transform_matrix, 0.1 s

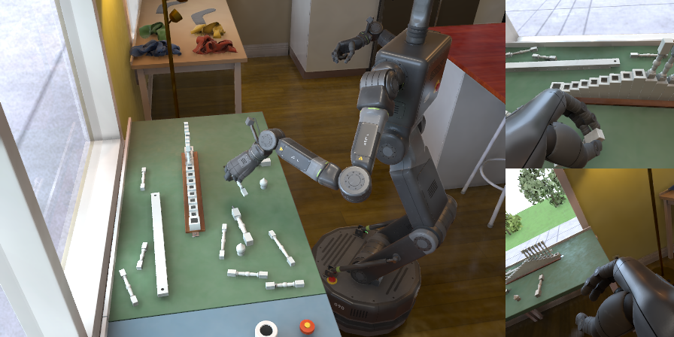R 371 -293 1077, -22 84 -50, 97 25 0, 24, tips 15 27 124, 24 66 125, 6 66 125, -10 40 66, -22 39 59. L 376 504 926, 40 -29 -87, -38 -91 13, 10, tips 15 -34 124, 24 -59 126, 6 -59 125, -10 -42 56, -22 -42 51. Base. Camera -415 1511 1893, 46 -66 -59, -82 -58 0
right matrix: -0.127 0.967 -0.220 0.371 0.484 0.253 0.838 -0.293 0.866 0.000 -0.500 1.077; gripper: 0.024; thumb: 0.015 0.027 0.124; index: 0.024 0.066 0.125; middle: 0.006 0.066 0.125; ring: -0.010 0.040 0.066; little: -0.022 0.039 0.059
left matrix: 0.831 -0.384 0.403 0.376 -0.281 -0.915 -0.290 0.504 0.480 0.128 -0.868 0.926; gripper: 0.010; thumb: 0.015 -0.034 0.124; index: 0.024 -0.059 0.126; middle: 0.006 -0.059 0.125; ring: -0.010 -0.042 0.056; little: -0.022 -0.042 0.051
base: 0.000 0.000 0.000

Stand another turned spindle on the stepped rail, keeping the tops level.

right matrix: -0.126 0.967 -0.220 0.371 0.484 0.253 0.838 -0.293 0.866 -0.001 -0.500 1.077; thumb: 0.016 0.027 0.124; index: 0.024 0.067 0.125; middle: 0.006 0.067 0.125; little: -0.021 0.039 0.058
left matrix: 0.721 -0.457 0.520 0.406 -0.273 -0.878 -0.393 0.516 0.637 0.141 -0.758 0.945; gripper: 0.000; thumb: 0.017 -0.053 0.117; index: 0.022 -0.048 0.122; middle: 0.006 -0.050 0.121; ring: -0.011 -0.042 0.056
